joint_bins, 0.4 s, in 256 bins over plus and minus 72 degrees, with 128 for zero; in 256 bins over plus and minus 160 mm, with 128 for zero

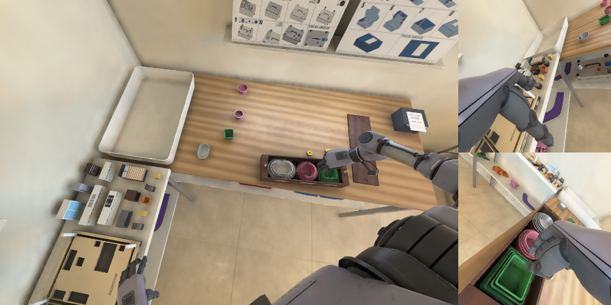R joints -37 66 81 120 -47 -103, 199 -555 893, -1 -4 -100, 51 86 -4, 14, tips 15 33 124, 22 62 125, 5 62 125, -11 40 65, -27 38 58. L joints -52 0 139 0 -43 0, 224 270 1000, 12 0 -99, -99 0 -12, 96, tips 15 12 123, 26 -105 124, 5 -106 125, -16 -106 122, -40 -102 103. Torso joints 643. Base. Head -31 68. Camera 209 -30 1731, 33 -20 -92, -52 -85 0

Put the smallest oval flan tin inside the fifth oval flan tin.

128 128 161 90 141 179 38 128 128 128 128 128 128 128 128 128 128 128 129 128 128 128 128 128 128 128 128 128 255 128 128 128 128 128 128 128 128 128 128 128 128 128 128 128 128 128 128 128 128 128
